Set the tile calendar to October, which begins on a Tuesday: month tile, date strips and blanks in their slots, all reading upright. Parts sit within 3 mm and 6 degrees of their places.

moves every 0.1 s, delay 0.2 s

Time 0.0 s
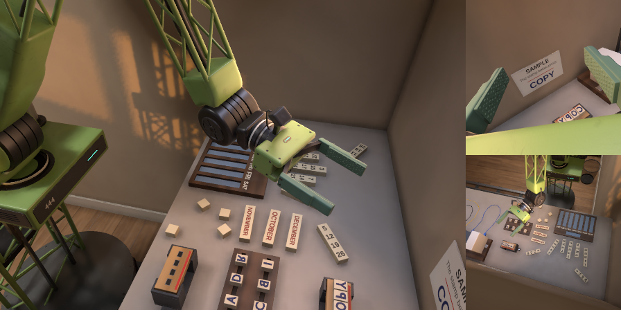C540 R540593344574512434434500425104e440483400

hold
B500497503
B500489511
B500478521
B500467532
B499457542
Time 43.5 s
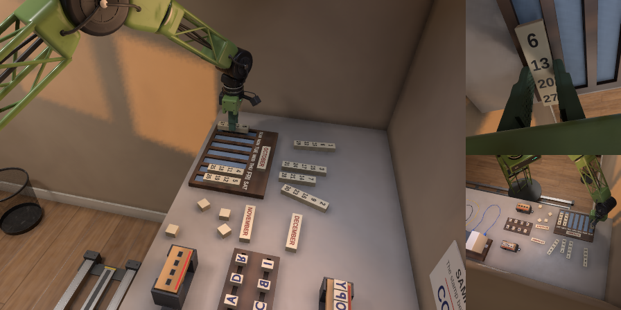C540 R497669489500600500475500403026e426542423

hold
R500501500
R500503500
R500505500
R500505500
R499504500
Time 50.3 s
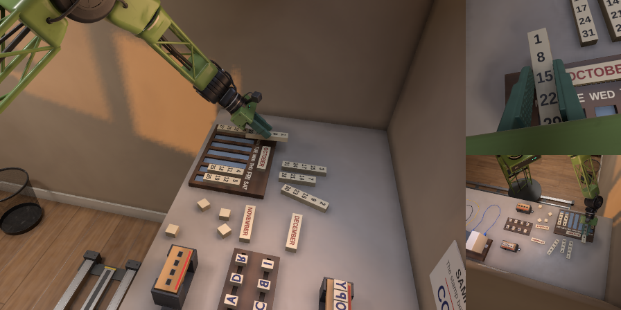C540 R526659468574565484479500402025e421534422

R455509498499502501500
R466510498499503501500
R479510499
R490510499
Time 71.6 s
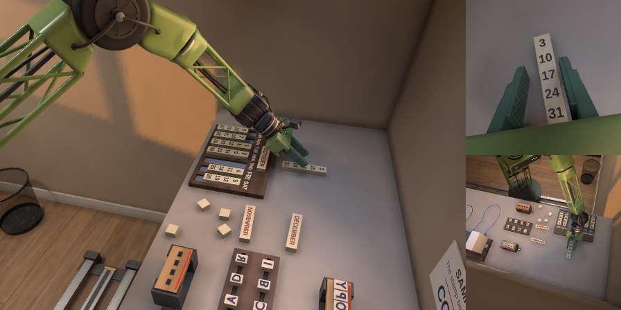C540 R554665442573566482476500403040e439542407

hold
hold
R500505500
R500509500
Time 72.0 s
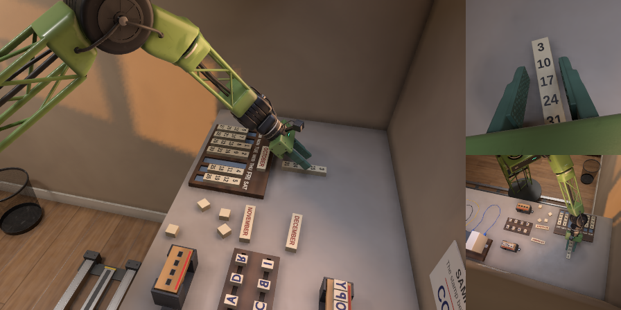C540 R555666441573565482476500403040e441544406

R500511501
R500509500
R500506500
R500505500
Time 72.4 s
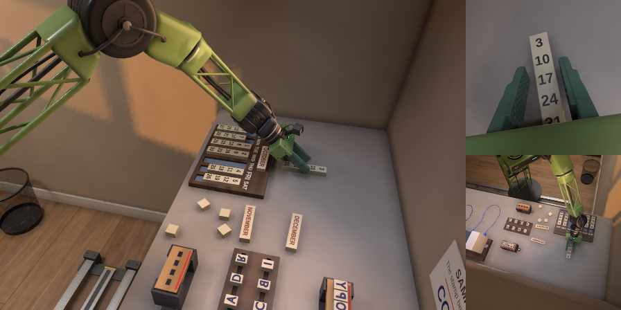C540 R555670441574565482476500403040e442546407

hold
hold
R500500500500499500475
hold
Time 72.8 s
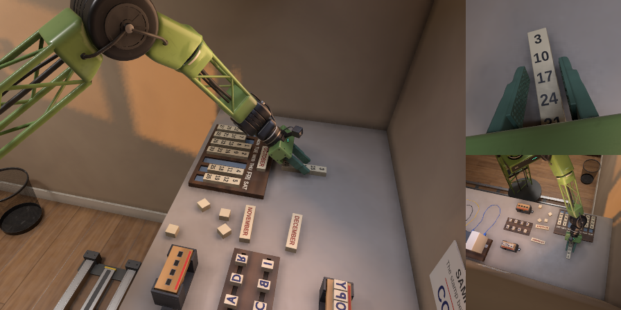C540 R555671441574565482476500403040e442547407

hold
hold
hold
hold
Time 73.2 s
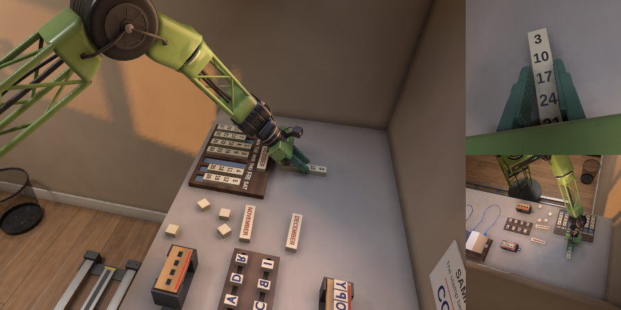C540 R555671441574565483477500403026e442547407

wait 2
R500490500
R499481500
R493476500
R485479501
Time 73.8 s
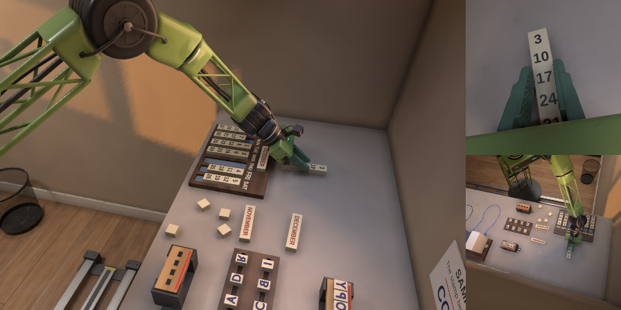C540 R555669441574565483477500403025e442546407

R470482502
R458486503500501500500
R450492504
R449497504
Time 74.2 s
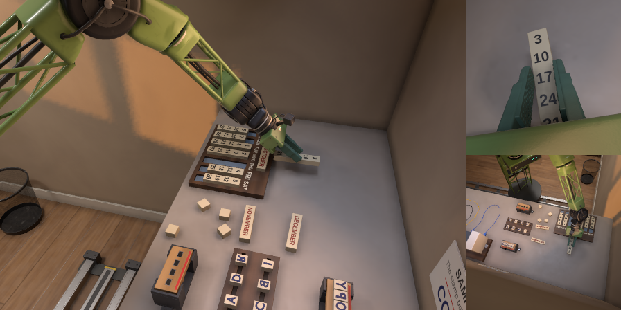C540 R546660442574565483477501403025e436537406

R448499503
R448500503
R448502504499501501500
R448504503
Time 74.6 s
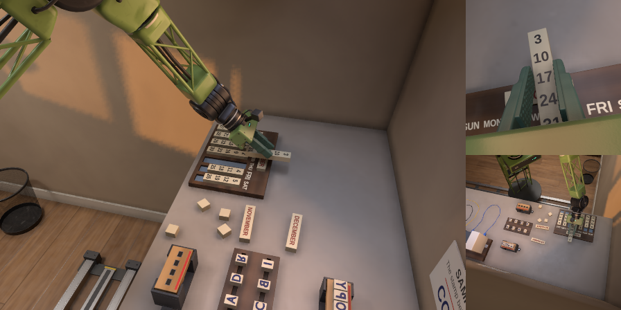C540 R521659444574565483477501403025e422525411

R449507504500501500500
R453508503500501500500
R465510503
R478510502
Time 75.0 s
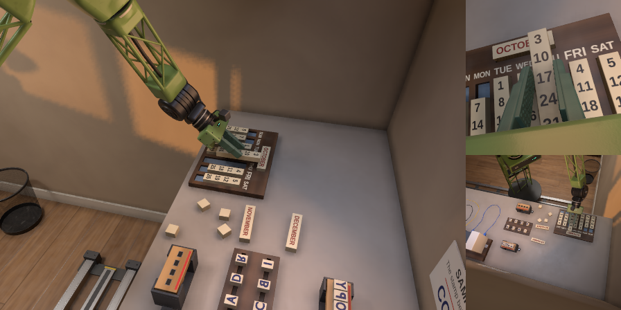C540 R500661446574565482476500403025e412520416

R490510500
R497508500
hold
hold
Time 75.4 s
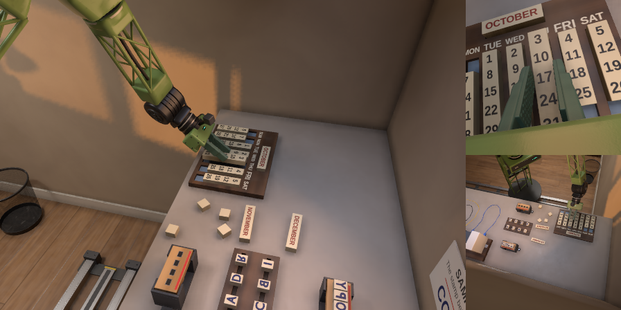C540 R494665446573565481475500403025e410521419

hold
hold
R500502500
R500503501
R500505501
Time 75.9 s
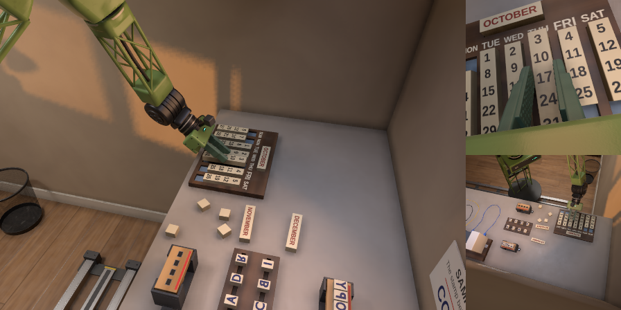C540 R494665446573565481475500403025e410522419

R500505500
R500505500
R500504500
R500503500
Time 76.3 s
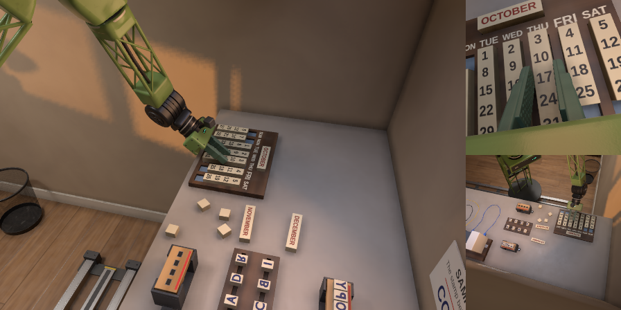C540 R494667447573565481475500403025e411523420

R500502500
hold
hold
R500500500500500500510
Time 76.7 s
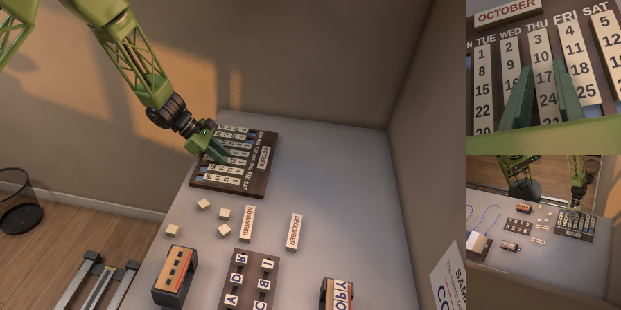C540 R494668447573565481475500403025e412524421

R500500500500500500506
hold
hold
hold
hold
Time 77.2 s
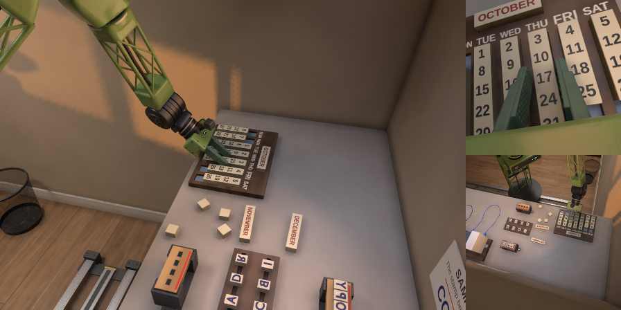C540 R494668447573565481475500403032e412524421

R500492500
R499484499
R498483494500502500500
R496488487500505500511
R492493474500510501500
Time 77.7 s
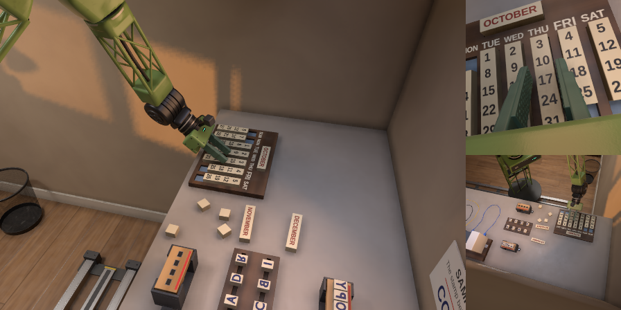C540 R494664446573565481475500403032e410522419

R487494462501514502500
R486496456501516502500
R485498454501517502500
R485502454501517502500
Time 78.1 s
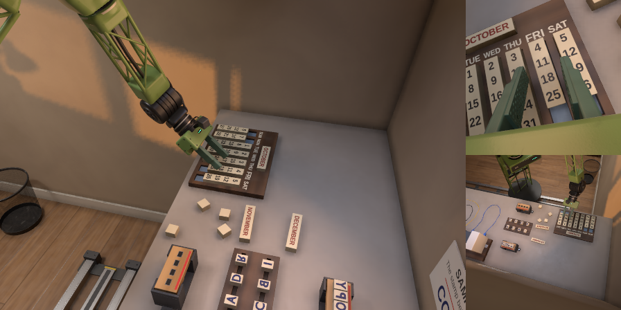C540 R489661432567567469457501409043e409516414

R484504453501517502500
R485508455501517502500
R485511458501516502500
R489512469500512502500
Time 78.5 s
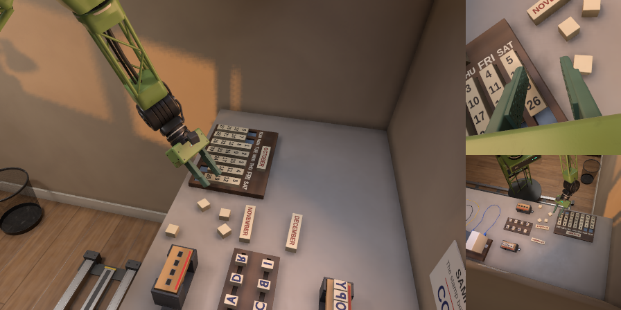C540 R483662415558569457439501421043e410513410

R493510480500507501500
R497507491500504501500
hold
R500500500
